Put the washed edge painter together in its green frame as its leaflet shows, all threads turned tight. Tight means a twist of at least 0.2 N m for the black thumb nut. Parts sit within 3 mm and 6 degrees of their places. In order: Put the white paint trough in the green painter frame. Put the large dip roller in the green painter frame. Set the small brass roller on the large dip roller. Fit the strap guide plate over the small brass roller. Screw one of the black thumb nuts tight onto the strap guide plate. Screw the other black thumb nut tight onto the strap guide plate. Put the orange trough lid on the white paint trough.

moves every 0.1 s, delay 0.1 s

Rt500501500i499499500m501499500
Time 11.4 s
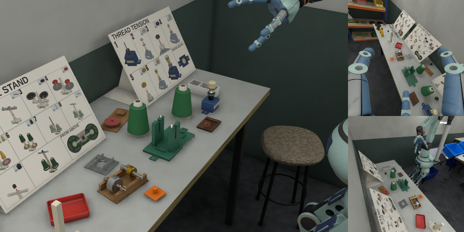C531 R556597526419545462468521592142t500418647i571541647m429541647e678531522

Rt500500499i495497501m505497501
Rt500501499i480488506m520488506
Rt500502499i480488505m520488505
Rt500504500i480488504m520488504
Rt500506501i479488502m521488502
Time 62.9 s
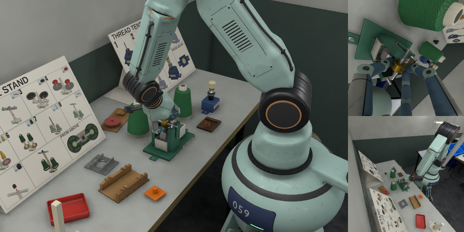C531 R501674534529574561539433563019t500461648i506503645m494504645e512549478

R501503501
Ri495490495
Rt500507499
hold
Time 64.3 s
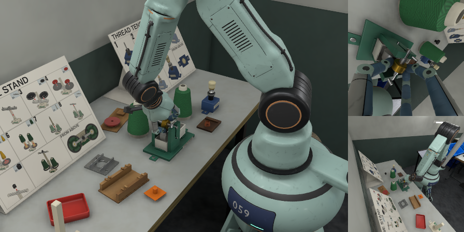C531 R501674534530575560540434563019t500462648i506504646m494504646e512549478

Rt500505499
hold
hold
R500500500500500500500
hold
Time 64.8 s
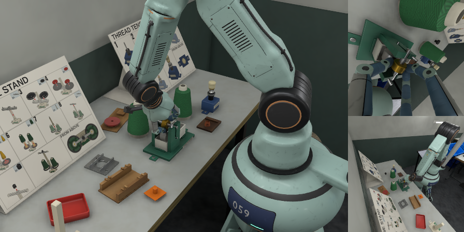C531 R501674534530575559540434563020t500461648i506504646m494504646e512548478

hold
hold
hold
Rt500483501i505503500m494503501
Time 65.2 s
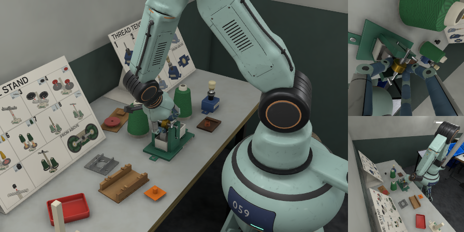C531 R501674534530575559540434563020t500461648i507503646m494504646e512548478

hold
Rt500484500m494503501
Rt500486498i505502500m496502501
Ri504502500
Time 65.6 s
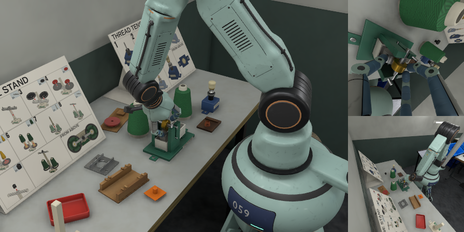C531 R501674534530575559540434563038t500444649i511506646m488507646e512549478

Rt500497498i502502501m499501500
Rt500503499
hold
Rt500503500
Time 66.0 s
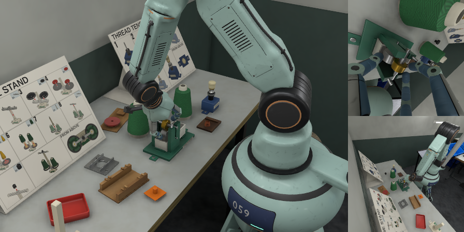C531 R501674534530575560540434563044t500440647i514508646m487508647e512549478

hold
hold
R496490499498498500500
R491482498495495500500
R482483494487490503500
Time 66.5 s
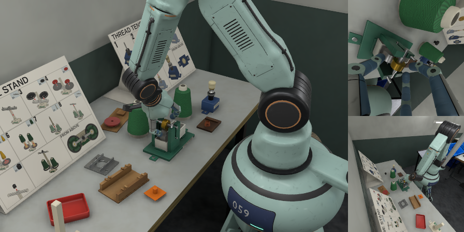C531 R499670534528577558538436567043t500442647i513508646m487508647e516546477

R473489491480484507500
R472493492479481510500
R475497493481481512500
R479499494485482512500
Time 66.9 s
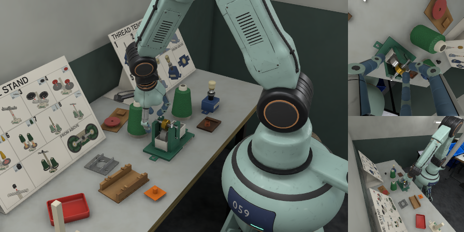C531 R488668529506593537523463590043t500442647i513508646m487508647e526540478

R481499496489483511500
R484501496492484509500
R485501495494484508500
R486502495496484507500
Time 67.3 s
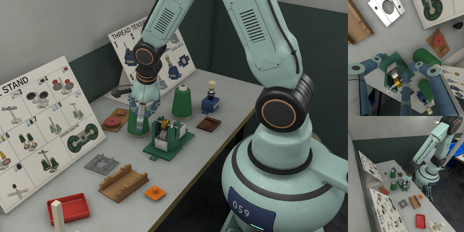C531 R480668525486597522503478598043t500442647i513508646m487508647e529538480

R484502494498482505500
R476505490500476502500
R468508484503469498500
R463512479504464491500
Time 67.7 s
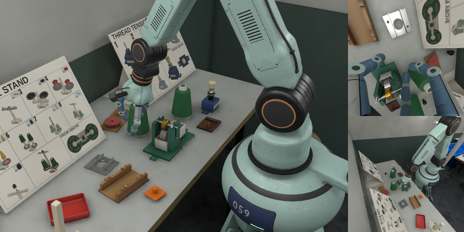C531 R470670521477596515470479593043t500442647i513508646m487508647e525541481

R460516475503461484500
R459523475499461481500
R463530478494464483500
R474532485493473489500
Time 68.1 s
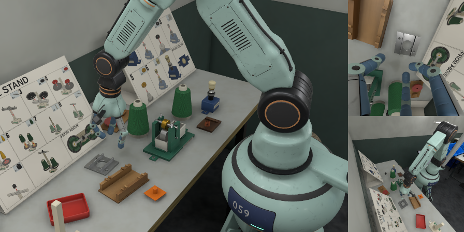C531 R454680510497600507421493560043t500442647i513508646m487508647e507553481

R486528492494482496500
R495516496496491500500
R499505499
hold
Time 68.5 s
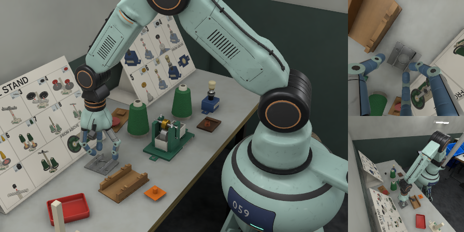C531 R450687507500600500411500546043t500442647i513508646m487508647e501560483

hold
R501502501t500516500i514508501m486508501
R501504501t500514500i525514500m475514500
R500506501
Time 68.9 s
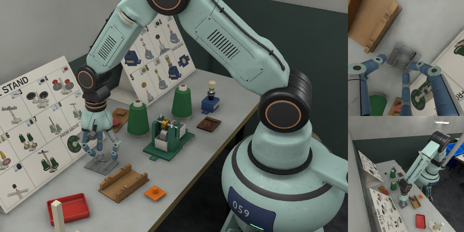C531 R450688508500600500411500546051t500453647i523514647m477513647e500560483

R500506501
R500507501
R501508501
R501508501
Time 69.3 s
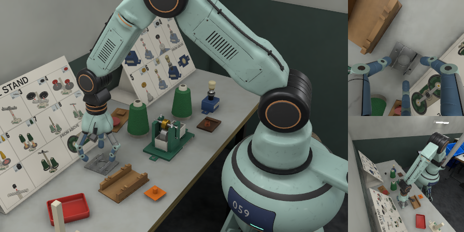C531 R450691508500600500411500546072t500456647i538522647m462522647e499562484

R500509501
R500510501
R500511500
R500510500
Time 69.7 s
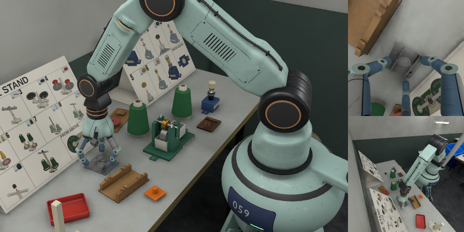C531 R450696508500600500411500546072t500456647i538522647m462522647e497565485

R500507500
hold
hold
R500503500t500501500i500500501
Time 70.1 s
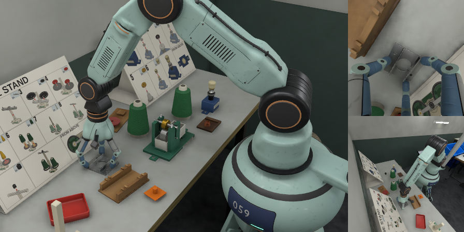C531 R450697508499600500411500546072t500455647i538522646m462522647e497565485

hold
R500501500
R500492500500500499500
R500482500t500502500
R500475500t500501500
R500476499
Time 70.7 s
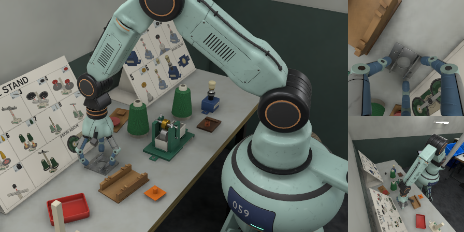C531 R450692508500600500411500546072t500456647i538522647m462522647e500562484

R500485500t500499500
R500495500
hold
hold
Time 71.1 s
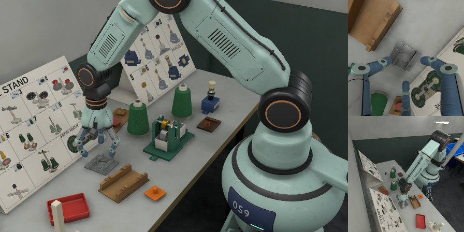C531 R450686508500600500411500546072t500456647i538522647m462522647e501559483

R499514500
R499527500
R499526500
R500517500500499501500
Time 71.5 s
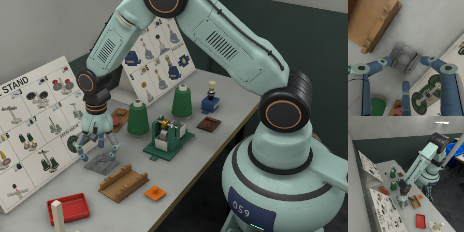C531 R450694508501600500411501546072t500456647i538522647m462522647e497564485

R501510500
R501506500
R500505500
hold
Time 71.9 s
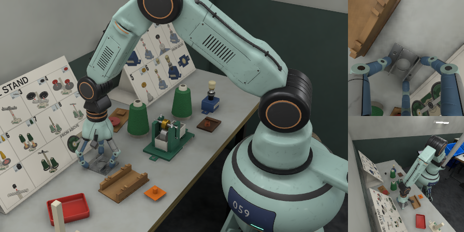C531 R450697508500600499411500546072t500456646i538522647m462522647e496566485

hold
R500494500
R500483500
R500475500
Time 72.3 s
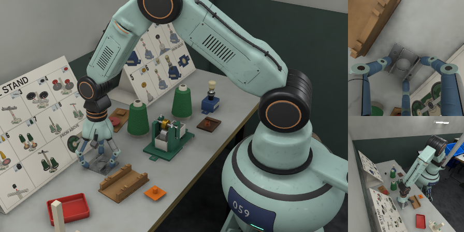C531 R450696508500600499411500546072t500456647i538522647m462522647e497565485

R501476499
R500485499
R499495500
hold
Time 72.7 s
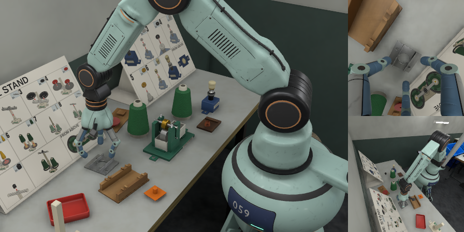C531 R450687508499600500411500546072t500456647i538522647m462522647e501559483

hold
R501514501
R501527502500500499500
R501526501
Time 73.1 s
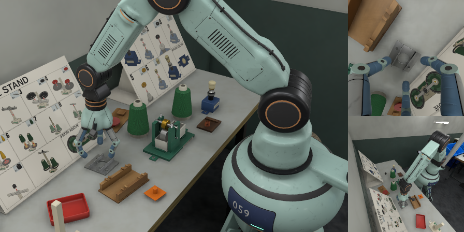C531 R450691508500600500411500546072t500456647i538522647m462522647e498563484

R501516500
R501509500
R500506500
hold
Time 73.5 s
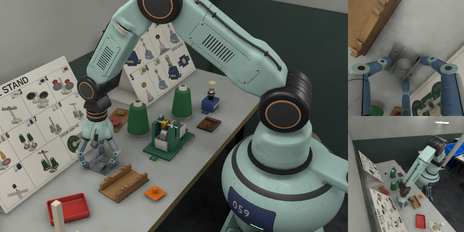C531 R450697508500600500411500546072t500456647i538522646m462522647e496566485

hold
R500494500t500501500
R500483499
R500475499
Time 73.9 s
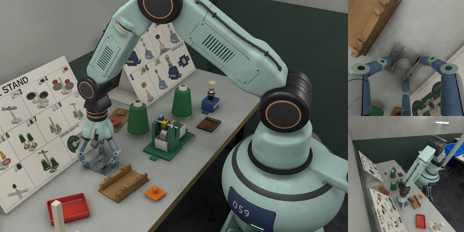C531 R450695508501600499411501546072t500456647i538522647m462522647e498564485

R500476500
R500485500
hold
hold
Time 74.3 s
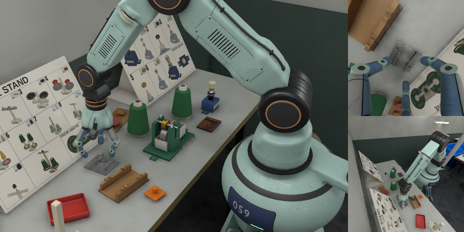C531 R450687508500600500411500546072t500456646i538522647m462522647e501560483

hold
R499510500
R498520500500501501500
R499520500
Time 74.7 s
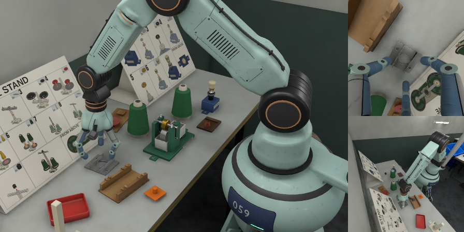C531 R450691508500600500411500546072t500456646i538522647m462522647e499562484

R500515500
R500510499
R500506500
R500503500
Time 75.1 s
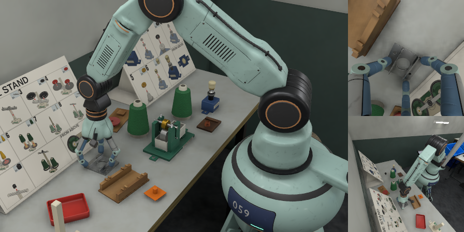C531 R450696508500600500411500546072t500456646i538522647m462522647e497565485

hold
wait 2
Rt500510501i492496500m507496500
hold
Rt500510501i492496500m507496500
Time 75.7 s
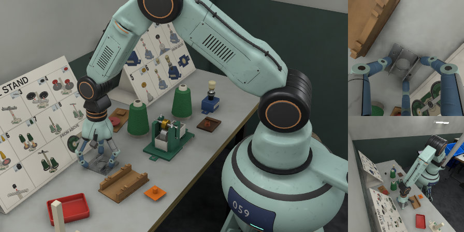C531 R450696508500600500411500546064t500461647i535520647m464520647e497565485

Rt500511499m505497500
Rt500512498i495496499m507496499
Ri494493499m507494499
Ri494490498m507492498
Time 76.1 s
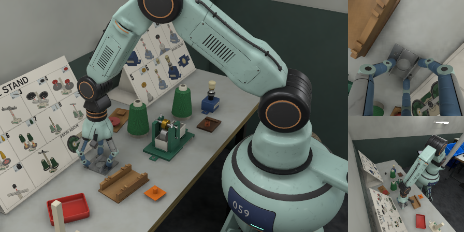C531 R450696508500600500411500546055t500467648i530520647m469520647e497565485

Ri494487497m506490498
Rm505488497
Ri495488497m505488497
hold
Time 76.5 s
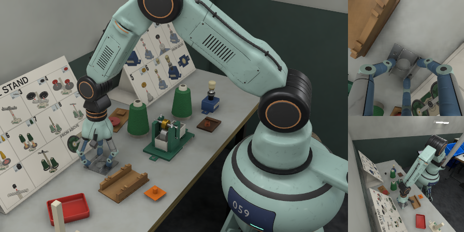C531 R450696508500600500411500546053t500465648i530517647m471518647e497565485

hold
R500488500
R502474501501500502500
R508460506503501507500
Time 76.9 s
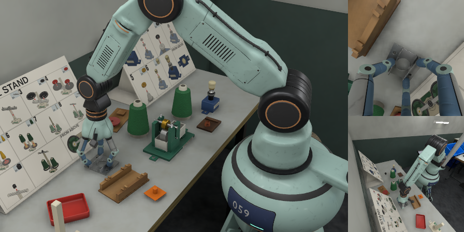C531 R450693508499600500411500546053t500464649i530516647m471517646e500561484

R516451511505501512500
R527451517508501516500
R536456522510502517500
R544463526509502512500
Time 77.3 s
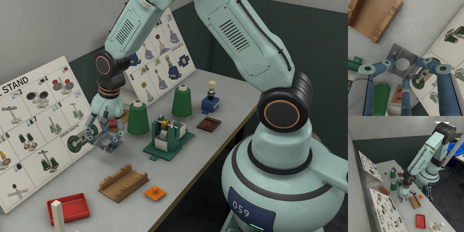C531 R458673514479597508414478547053t500464649i530516647m471516646e520543480

R547472527505502504500
R548480526499502494500
R550487526494502486500
R551494525491502482500
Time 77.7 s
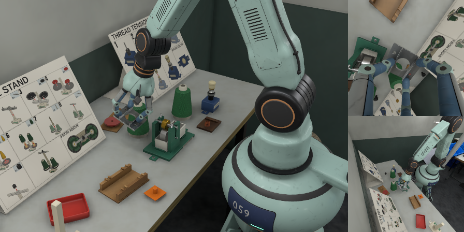C531 R475662524474596513417471547053t500464649i530516647m471516646e533536479

R549501523490501482500
R537510517492501486500
R523515511495501492500
R510512505
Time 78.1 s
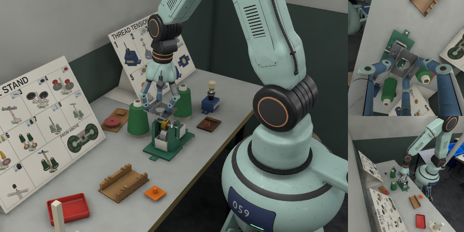C531 R497663534498600501414498551053t500464649i530516647m471516646e534537488

hold
hold
R500499500500500499500
R500500500
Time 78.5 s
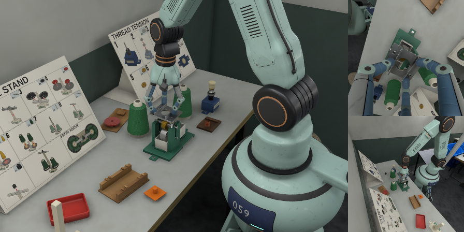C531 R498665535500600500414500551053t500464649i530516647m471516646e533538489

hold
hold
R500500498500500499500
R500500495499500499500
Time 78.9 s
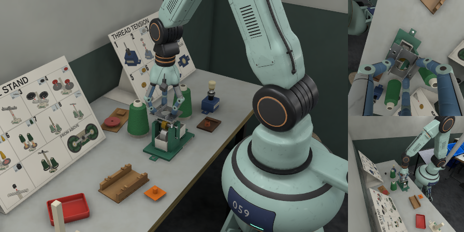C531 R498665535501600500414501551053t500464649i530516647m471516646e533538489

R500501495499500499500
R501503497
R501504499
R500504500
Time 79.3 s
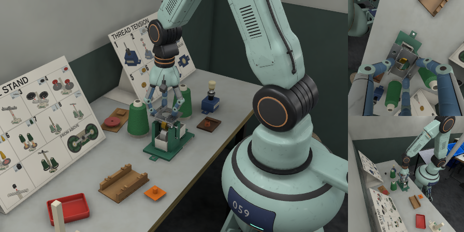C531 R498666533502600499414502552053t500464649i530516647m471516646e532538489

R500505500
R500505500
R500505500
R500504500
